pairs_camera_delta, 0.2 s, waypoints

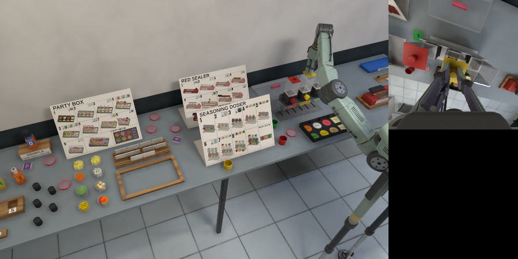R 655 -332 1735, -1 68 73, 79 -45 43, 14. Base. Camera 2107, 0 -69 -72

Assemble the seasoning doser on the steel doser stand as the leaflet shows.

position x=-2 y=+9 z=+8 rotation rx=-0.3 ry=-0.3 rz=+0.3 grip=-7 | base forward=+0 left=+0 turn_left=+0.0
